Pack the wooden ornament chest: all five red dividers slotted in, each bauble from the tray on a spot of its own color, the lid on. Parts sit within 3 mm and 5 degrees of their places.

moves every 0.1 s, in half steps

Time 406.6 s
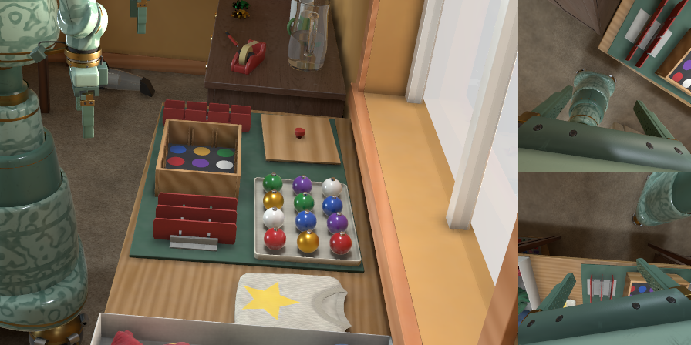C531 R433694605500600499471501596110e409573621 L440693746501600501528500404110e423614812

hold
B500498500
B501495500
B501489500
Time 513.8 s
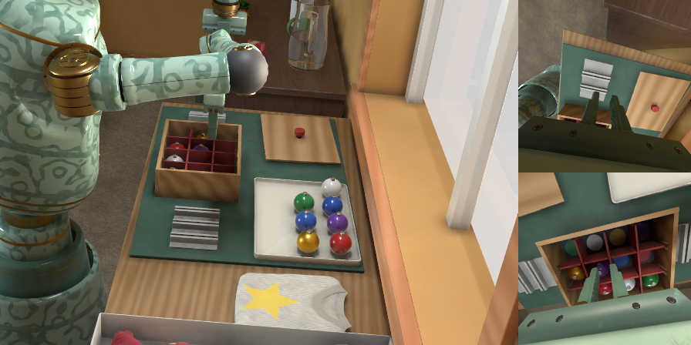C531 R498730668500600500500500400024e510657599 L497709736500600500600500500020e435651774

R591498436
R594498433
R594498433
R593498435
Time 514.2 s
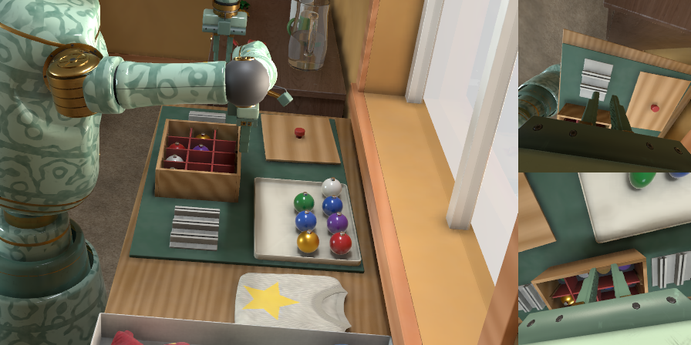C531 R515730656500600500500500400024e510656585 L497709736500600500600500500020e435651774

R595500436
R595498436
R593500435
R588502438
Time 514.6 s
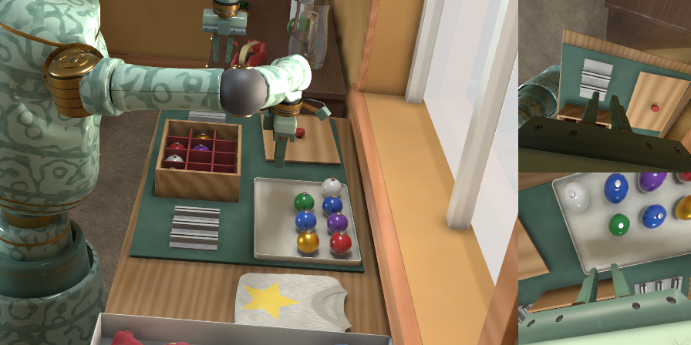C531 R535730641500600500500500400024e509656576 L497709736500600500600500500020e435651774

R579506443
R558510458
R536514475
R517510490
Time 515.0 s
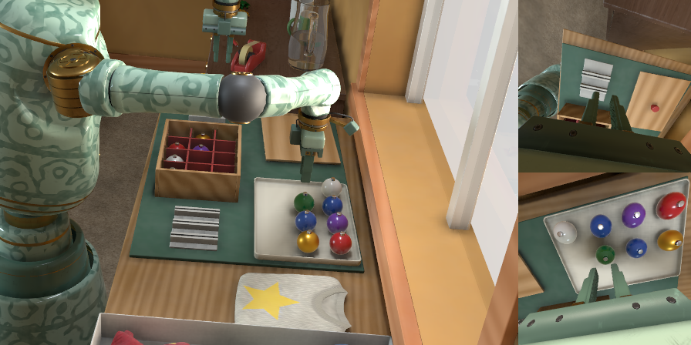C531 R551732630500600500500500400024e509659574 L497709736500600500600500500020e435651774

hold
hold
hold
R498498499
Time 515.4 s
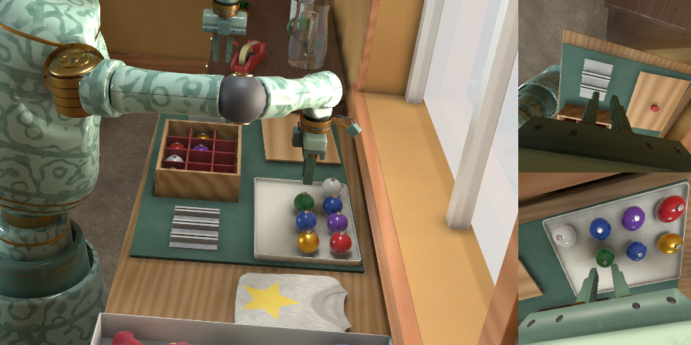C531 R551732629500600500500500400024e509659574 L497709736500600500600500500020e435651774

hold
hold
R498504499
R499510498
R499520498
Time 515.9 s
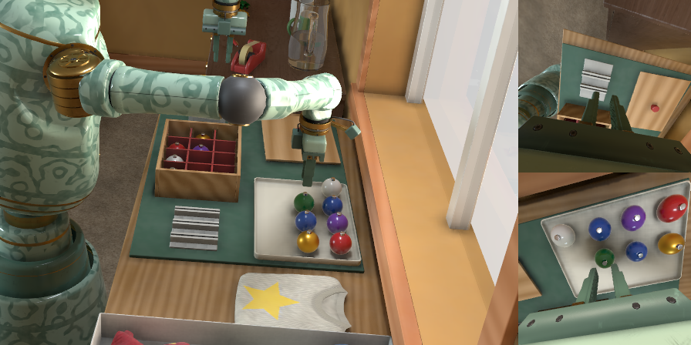C531 R551734629500600500500500400024e509660574 L497709736500600500600500500020e435651774

R501528498
R500532500
R500532500
R498522499
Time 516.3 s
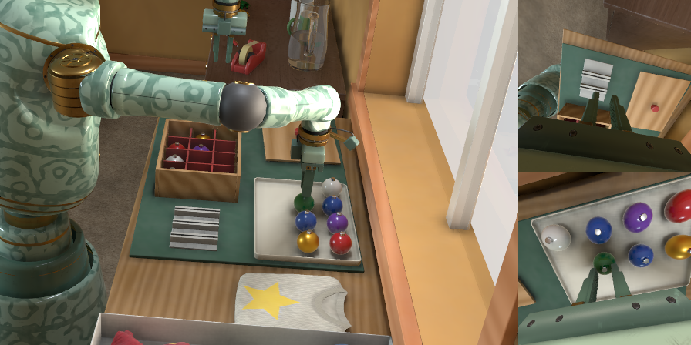C531 R551740629500600500500500400024e509663575 L497709736500600500600500500020e435651774

R498514499
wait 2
R500498500500500500483
hold
R498500499
